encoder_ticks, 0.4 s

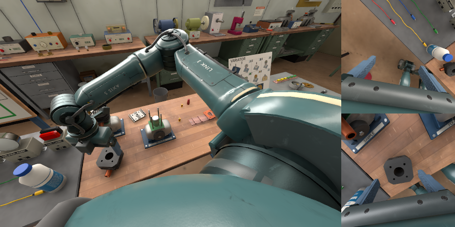R joints 101 13 -108 100 -82 73 -54, 403 4 100, 0 0 -100, -67 -75 -1, 98. L joints 122 76 -103 106 -77 105 -137, 391 391 259, -1 0 -100, 21 -98 0, 110. Torso joints 263. Base. Head -40 45. Camera 92 -52 497, 54 -46 -71, -64 -77 0
3195,2197,817,3186,1113,2874,1433,98,3431,2908,873,3255,1168,3240,492,110,263,0,0,2048,1592,2560

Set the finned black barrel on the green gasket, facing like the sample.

3172,2193,795,3181,1087,2850,1436,98,3431,2908,873,3255,1168,3240,492,110,262,0,0,2048,1593,2560
